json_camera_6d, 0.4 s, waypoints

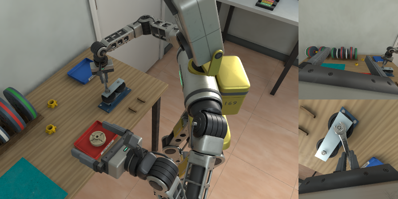R -239 -102 1325, -1 64 77, -96 20 -18, 13. L -149 103 652, -87 -34 37, 50 -49 71, 110. Base. Camera 1069, 0 -63 -77
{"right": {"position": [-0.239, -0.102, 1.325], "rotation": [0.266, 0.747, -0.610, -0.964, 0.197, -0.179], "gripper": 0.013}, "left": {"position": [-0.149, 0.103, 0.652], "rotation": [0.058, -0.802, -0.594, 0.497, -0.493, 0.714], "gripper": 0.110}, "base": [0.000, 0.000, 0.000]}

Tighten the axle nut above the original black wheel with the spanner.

{"right": {"position": [-0.212, -0.104, 1.327], "rotation": [-0.040, 0.774, -0.632, -0.999, -0.026, 0.032], "gripper": 0.000}, "left": {"position": [-0.148, 0.102, 0.652], "rotation": [0.059, -0.802, -0.594, 0.497, -0.492, 0.715], "gripper": 0.110}, "base": [0.000, 0.000, 0.000]}
